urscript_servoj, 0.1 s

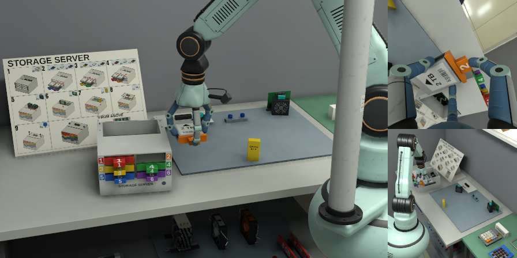R joints -28 22 112 -4 42 -61, 398 212 156, 1 0 -100, -3 100 0, 74, tips 0 -47 146, 37 22 146, -39 23 147. Torso joints 317. Base. Camera -543 1053 763, 67 -61 -43, -66 -75 2
servoj([-0.4952, 0.3763, 1.9598, -0.0692, 0.7298, -1.0595])
rq_move(122)
set_thumb([0.000, -0.047, 0.146])
set_index([0.037, 0.022, 0.146])
set_middle([-0.039, 0.023, 0.147])
set_torso([0.317])
set_base([0.000, 0.000, 0.0000])

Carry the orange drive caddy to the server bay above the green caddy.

servoj([-0.6249, 0.3702, 1.9541, -0.0887, 0.7489, -0.8995])
rq_move(148)
set_thumb([0.000, -0.032, 0.144])
set_index([0.021, 0.012, 0.142])
set_middle([-0.020, 0.010, 0.142])
